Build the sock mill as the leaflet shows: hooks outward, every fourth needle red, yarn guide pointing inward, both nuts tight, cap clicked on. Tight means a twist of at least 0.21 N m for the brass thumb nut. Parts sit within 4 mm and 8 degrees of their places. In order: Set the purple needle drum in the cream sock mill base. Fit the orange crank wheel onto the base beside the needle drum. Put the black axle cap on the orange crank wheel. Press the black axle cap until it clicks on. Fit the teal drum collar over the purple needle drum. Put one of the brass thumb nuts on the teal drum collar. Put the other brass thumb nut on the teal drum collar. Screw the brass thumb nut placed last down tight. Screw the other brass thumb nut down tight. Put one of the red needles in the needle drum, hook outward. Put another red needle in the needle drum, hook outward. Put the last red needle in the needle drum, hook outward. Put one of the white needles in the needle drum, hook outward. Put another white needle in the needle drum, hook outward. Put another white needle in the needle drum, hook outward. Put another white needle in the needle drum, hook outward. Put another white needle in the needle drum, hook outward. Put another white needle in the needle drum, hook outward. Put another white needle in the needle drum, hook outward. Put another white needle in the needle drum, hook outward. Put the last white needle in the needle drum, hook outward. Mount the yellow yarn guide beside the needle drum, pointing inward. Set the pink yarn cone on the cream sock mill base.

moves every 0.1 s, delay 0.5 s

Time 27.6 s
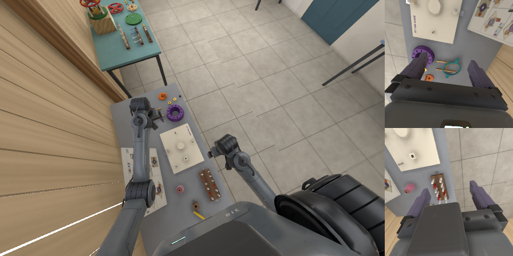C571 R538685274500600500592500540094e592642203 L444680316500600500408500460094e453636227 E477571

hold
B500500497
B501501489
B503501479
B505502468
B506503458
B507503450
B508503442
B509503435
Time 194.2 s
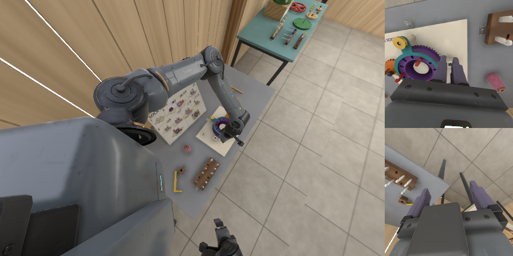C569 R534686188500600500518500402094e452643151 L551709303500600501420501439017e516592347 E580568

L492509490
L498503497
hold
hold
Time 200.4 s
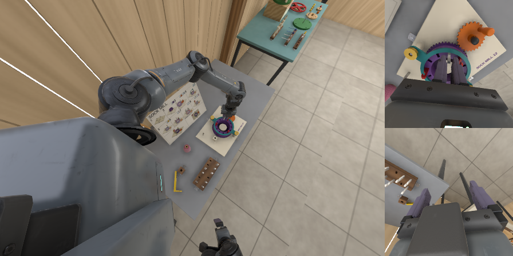C569 R534686188500600500518500402094e452643151 L562710353501600500599500483014e501596356 E580568

L487501439499543500500
L486501440499542500500
L486501440500542500500e526503477
L487501439500543500500
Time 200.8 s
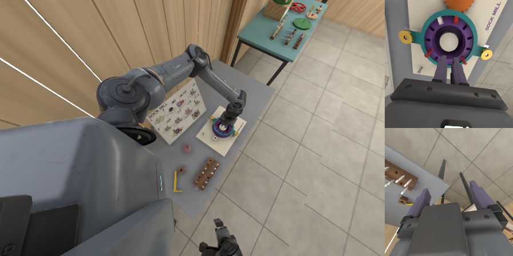C569 R534686188500600500518500402094e452643151 L556708328501600500572500430017e504594355 E580568

L488502440500542501500
L487504443500540501500
L490509455500532500500
L493516470500521500500
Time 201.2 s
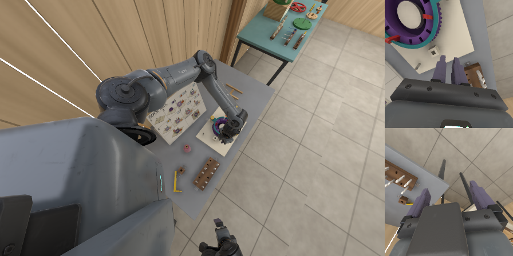C569 R534686188500600500518500402094e452643151 L550708301500600500513500401017e514596347 E580568

L497514485500511500500
L499506495
hold
hold
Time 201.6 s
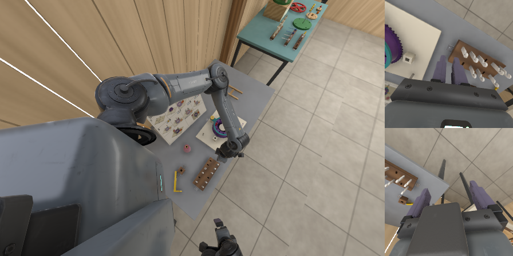C569 R534686188500600500518500402094e452643151 L545710275500600500452500412017e525600332 E580568

L500506501499500500500
L501513501
L501515501
L501513500
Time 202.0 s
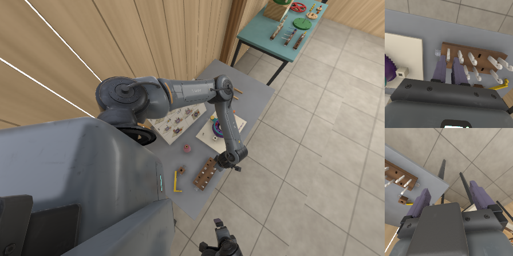C569 R534686188500600500518500402094e452643151 L544715269500600500440500420017e527602328 E580568

L500508500
hold
hold
L500500500500500500483
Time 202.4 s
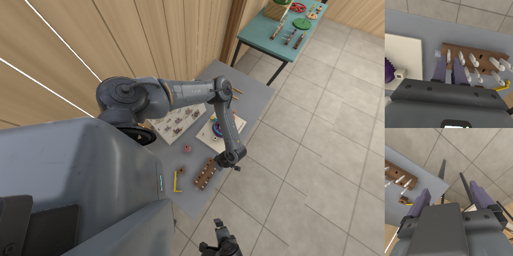C569 R534686188500600500518500402094e452643151 L544718270500600500440500420017e526605327 E580568

hold
L500500500
hold
hold
hold
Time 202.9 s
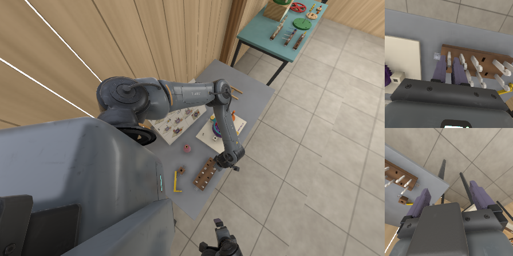C569 R534686188500600500518500402094e452643151 L544721270500600500440500420017e526606326 E580568

hold
hold
L501483501
L502465504500499500500
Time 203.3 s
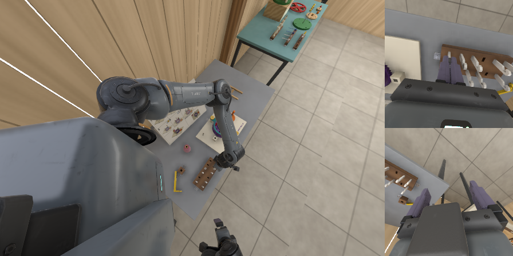C569 R534686188500600500518500402094e452643151 L544721270500600500440500420006e526606326 E580568

L508460519500493500500
L513463534500486500500
L518471548500481501500
L522479556500478501500e482478532
L524483559500477500500e481480529
L524485560500476500500e480484525
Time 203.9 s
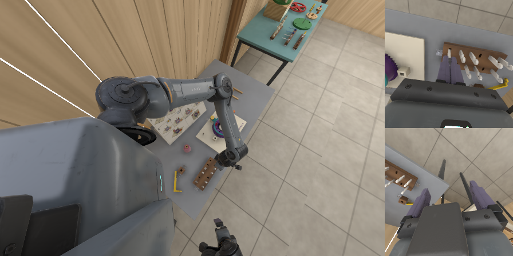C569 R534686188500600500518500402094e452643152 L546709273500600499444500417006e525599333 E580568

L524486561500476500500e482487520
L525487561501476500500e486488515
L524490559501477500500
L522495556500477500500
